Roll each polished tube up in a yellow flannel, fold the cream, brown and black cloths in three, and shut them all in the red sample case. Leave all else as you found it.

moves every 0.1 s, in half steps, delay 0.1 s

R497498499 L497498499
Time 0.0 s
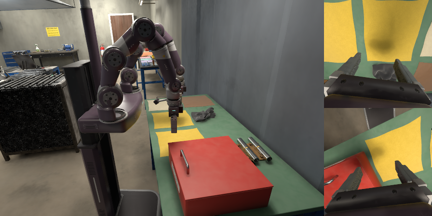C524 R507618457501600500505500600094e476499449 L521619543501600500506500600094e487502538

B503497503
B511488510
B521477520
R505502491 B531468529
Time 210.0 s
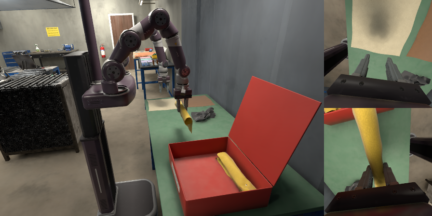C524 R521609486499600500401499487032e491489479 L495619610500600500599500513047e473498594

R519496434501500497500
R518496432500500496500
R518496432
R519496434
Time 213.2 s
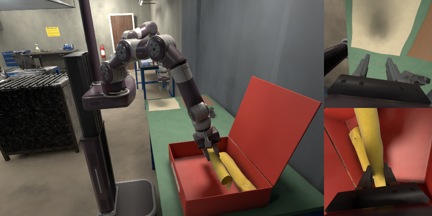C524 R544627404532595504406532488033e493516425 L495619609500600500599500513047e474498595

R495514498e464548517 Le503502501
hold
hold
hold
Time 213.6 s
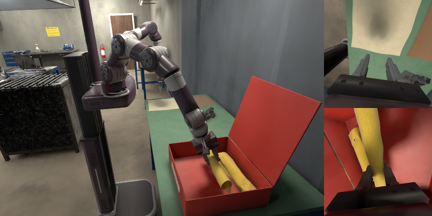C524 R544631403537593505408538488033e487525427 L495619609500600500599500513047e474498595

hold
hold
R495496504
hold
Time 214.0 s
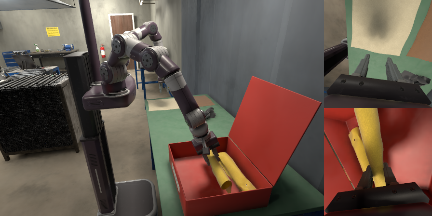C524 R545631403537593505408537488033e487525427 L495619609500600500599500513047e474498595

hold
hold
hold
hold
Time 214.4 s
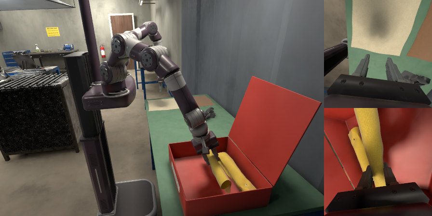C524 R544631404537593505408537488033e487525428 L495619610500600500599500513047e474498595

hold
R492508501499500507500
R485518500498500512500
R482524499497500514500
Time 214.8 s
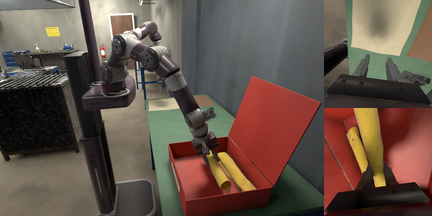C524 R544633404534594505407534488033e488525428 L495619610500600500599500513047e474498595

R482524499498500516500
R483524500498500516500
R485522500497500514500
R494518500
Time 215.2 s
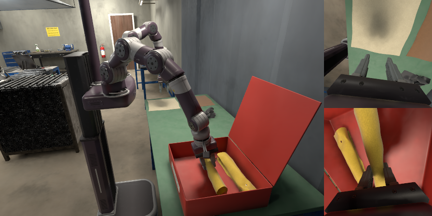C524 R541639403523597503404524487032e491528426 L495619609500600500599500513047e474498595

R505512502500500500500
R512510504500500496500
R514508503500500494500
R512508504500500494500
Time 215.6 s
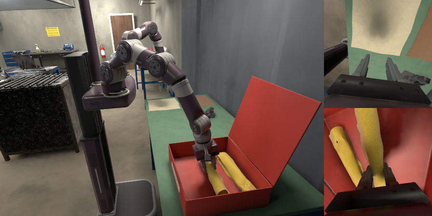C524 R542642403523597503404523487032e493531426 L495619610500600500599500513047e474498595

R512508504502500495500
R514508503502500495500
R513510501500500494500
R513508501500500494500
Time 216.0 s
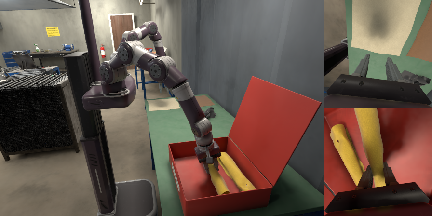C524 R545645404526596504404526487032e494535426 L495619610500600500599500513047e474498595

R512506504501500493500
R515502505501500491500
R516502502501500491500
R516502502501500491500
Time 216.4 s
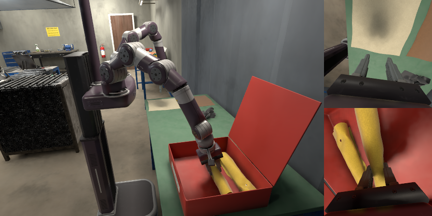C524 R549646404531595504406531487032e494538427 L495619610500600500599500513047e474498595

R514504503501500491500
R514504503501500491500
R514504503501500491500
R514504503501500493500
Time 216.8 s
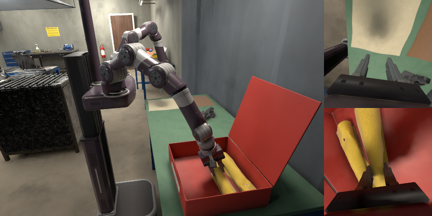C524 R552648405537593505408537487032e493542427 L495619610500600500599500513047e474498595

R514504503501500493500
R514502503501500493500e492524507 Le503502501
R512500504500502494500e490524508
R512500502500500494500
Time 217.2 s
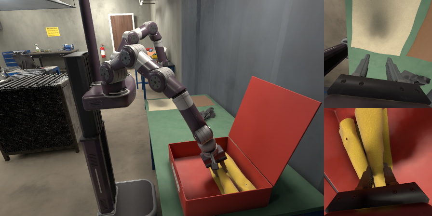C524 R556650405541591506410541488032e493546428 L496619610500600500599500513047e474498595

R512500502501500493500
R510502503501500493500
R510502503500500494500e492524507 Le503502501
R512502502500500494500e490526508 Le503502503
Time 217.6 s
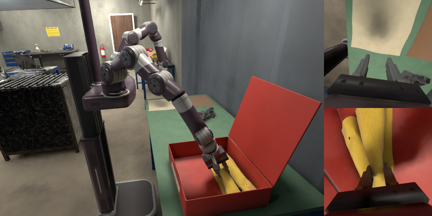C524 R558651406545589506412545488032e492550429 L495619610500600500599500513047e474498595

R512500502501500493500e494522507 Le503500503
Re497512503
R501498502
hold
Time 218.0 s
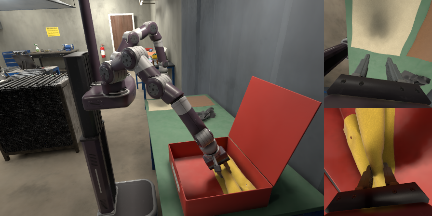C524 R561651406548588507413548488032e490554430 L495619610500600500599500513047e474498595

hold
R498498501
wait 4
R496498500499500498510
R494498500
R494498500500500500500
hold
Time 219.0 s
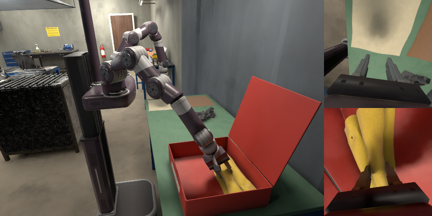C524 R560651406548587506414549488042e489554430 L495619610500600500599500513047e474498595

hold
R496500501
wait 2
R491492499501500502500
R485482500500500504500
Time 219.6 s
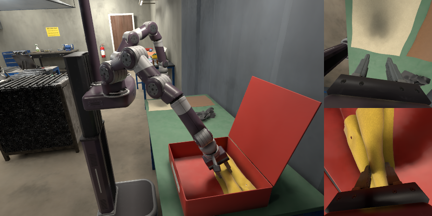C524 R560651406548587507413548488042e489554430 L495619610500600500599500513047e474498595

R484476498500500504500
R485474500500500504500
R485476500500500504500
R485474500498500505500
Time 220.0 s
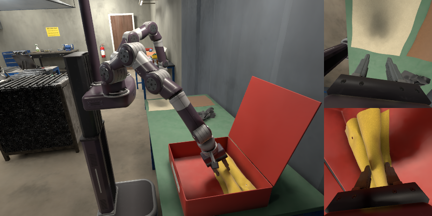C524 R557647405545589506412546488042e489549430 L495619610500600500599500513047e474498595

R482468503499500509500
R479462506499500513500
R479456506498500516500
R478456504498500516500
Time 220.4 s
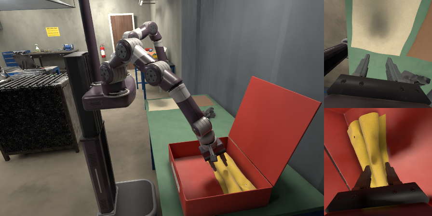C524 R553640406539592505409539488042e489540430 L495619610500600500599500513047e474498595

R478454504500500515500
R477456507500500515500
R477454507498500516500
R476456510498500516500
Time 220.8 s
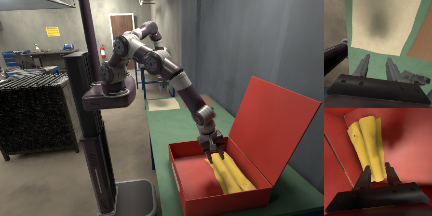C524 R549631407529596504405529488042e489529432 L495619610500600500599500513047e474498595

R474456526499498513500e496458521
R471456542499498513500e490458530
R471456550499500513500
R469458551498500516500
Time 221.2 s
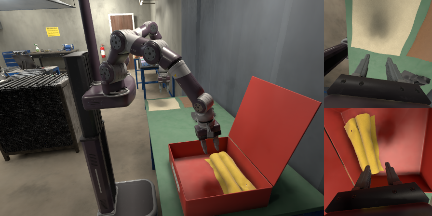C524 R544622413520598502403520487042e488520436 L495619610500600500599500513047e474498595

R469458551498500516500
R471456550500500515500
R471456550499500513500
R469460551499500513500
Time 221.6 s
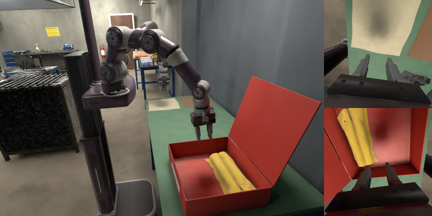C524 R538614423510599501401510487042e486510443 L495619610500600500599500513047e474498595

R472474554500498511500
R477488555
R479498556501500504500
R479500556501500504500
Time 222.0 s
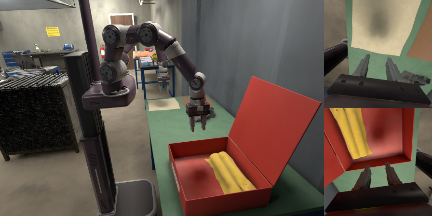C524 R533609435505600500401505486042e483504450 L495619610500600500599500513047e474498595

R481498555500500504500
R481498555500500504500
R478498554501500504500
R478498554501500504500
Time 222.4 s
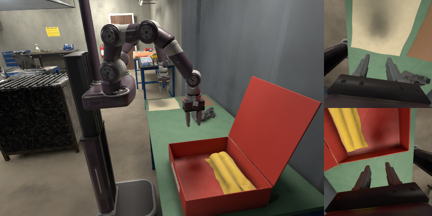C524 R529609446502600499401502487042e482502456 L495619610500600500599500513047e474498595

R480498553
R481498550501500504500
R487498531
R494498511
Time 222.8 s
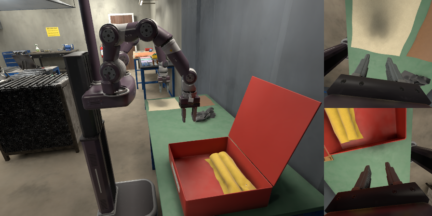C524 R526609457500600500401500487042e480500462 L495619610500600500599500513047e474498595

R498500501
hold
L497498499
hold
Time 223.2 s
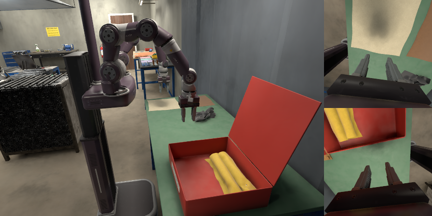C524 R526609458500600500401500487042e480500462 L495619610500600500599500513047e474498595

hold
R499498498
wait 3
B500503500
B500511500
B500523500
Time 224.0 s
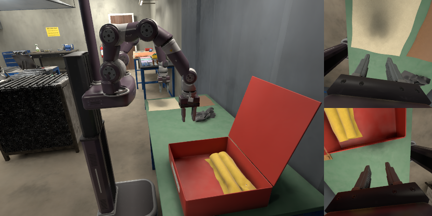C524 R526609458500600500401500487042e480500463 L495619610500600500599500513047e474498596

B499535500
B499545501
B499554501
B499560501
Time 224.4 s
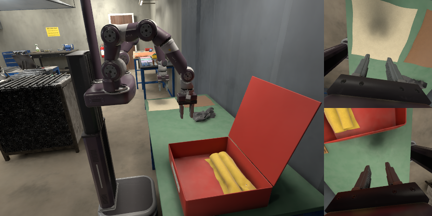C524 R524610471500600501401500487042e478500476 L493619623500600500599500513047e472498609

B499565501
B499566501
B499566501
B499562501
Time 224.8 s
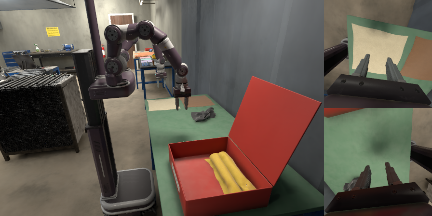C524 R520609498500600500401500486042e475500502 L489619650500600500599500514047e468497635

B499557501
B499549500
B499540500
B500528500
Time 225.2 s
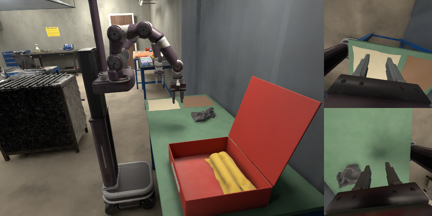C524 R516609523500600500401500486042e471500526 L485620674500600500599500514047e464497659

B500516501
hold
hold
hold
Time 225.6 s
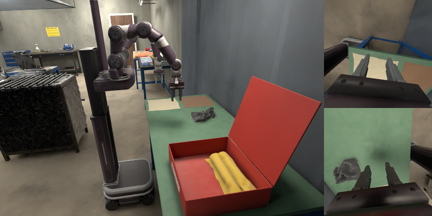C524 R515609530500600500401500486042e470500534 L484620682500600500599500514047e463497667

hold
hold
hold
hold
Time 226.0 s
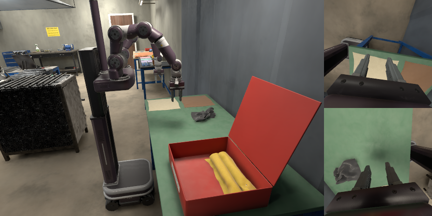C524 R515609530500600500401500486042e470500534 L484619681500600500599500514047e463498667

hold
hold
R478510530500500500504 L490504487
R456522563 L481512475
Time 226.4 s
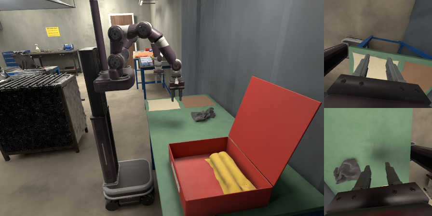C524 R515609530500600500401500486042e470500534 L484619682500600500599500514047e463498667

R445526578 L476514471
R445526578 L476514471
R445526578 L477514470
R447526577 L477514470
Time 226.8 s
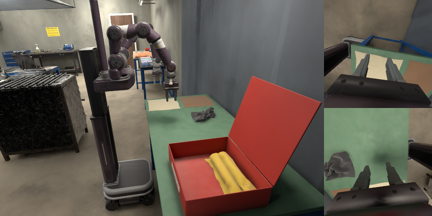C524 R506615545500600500401500486046e467500541 L480622676500600500599500514047e464498665

R447526577 L477514470
R447528577 L477514470
R445528578500502500500 L477514470
R444528576e492510529 L477514470e517510493
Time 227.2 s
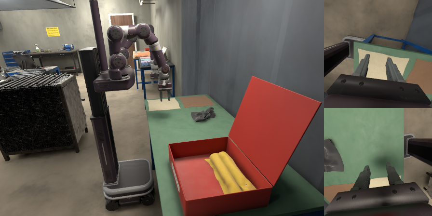C524 R496621561500600500401500486046e465502551 L476626670500600500599500514047e465500664

R447526577e478520548 L477514468500502500500e517512493
R447526577 L477514468e513512490
R445528578 L477514470e511514489
R447526577 L477512470e513514490
